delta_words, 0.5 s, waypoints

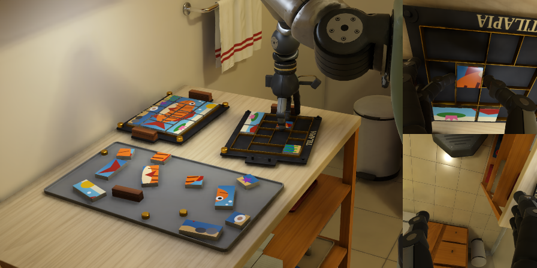R 490 575 1383, 0 100 0, -97 0 25, 126, tips 0 -75 145, 23 74 147, 0 74 147, -23 74 147. L 190 747 1547, -1 100 -2, -31 -2 -95, 42, tips 0 30 145, 23 -80 144, 0 -29 147, -23 -78 144. Base. Camera 1632, -3 45 89, 100 6 0

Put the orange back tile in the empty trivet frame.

R right 0 tipaway 0 L left 22 up 30 near 23 ccw 1 open 17t500509500i500479487m500491500r500477486 B500500500
